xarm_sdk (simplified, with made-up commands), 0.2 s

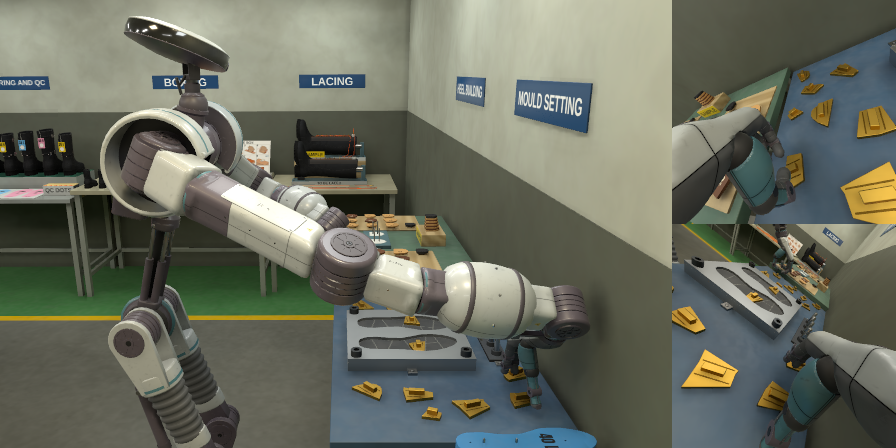R 837 -286 867, 1 0 -100, -11 99 0, 119, tips 22 -14 152, 33 130 154, 9 131 155. L 512 369 853, 0 0 -100, -86 -50 -1, 9, tips 24 -37 134, 26 -78 136, 8 -54 92. Base. Camera 439 -1426 1547, -2 97 -26, 100 1 -1
right.set_servo_cartesian([836.9, -285.6, 867.1, -180.0, 0.8, -173.7])
right.set_gripper_position(850)
right.move_thumb(21.5, -13.5, 151.9)
right.move_index(33.5, 130.1, 153.6)
right.move_middle(9.1, 130.6, 154.8)
left.set_servo_cartesian([511.9, 368.6, 852.9, -179.6, 0.1, -59.9])
left.set_gripper_position(63)
left.move_thumb(24.1, -37.0, 133.7)
left.move_index(26.1, -78.2, 135.6)
left.move_middle(8.1, -54.3, 92.5)
base.move(0.0, 0.0, 0.0)

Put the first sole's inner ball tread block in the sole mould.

right.set_servo_cartesian([837.1, -285.6, 867.0, -180.0, 0.8, -173.7])
right.move_thumb(21.5, -13.7, 152.0)
right.move_index(33.5, 130.0, 153.8)
right.move_middle(9.3, 130.7, 155.1)
left.set_servo_cartesian([511.9, 368.6, 853.0, -179.6, 0.1, -59.9])
left.set_gripper_position(27)
left.move_thumb(24.6, -39.7, 132.6)
left.move_index(26.6, -74.3, 134.1)
left.move_middle(8.1, -54.3, 91.5)
base.move(-0.1, 0.1, 0.0)
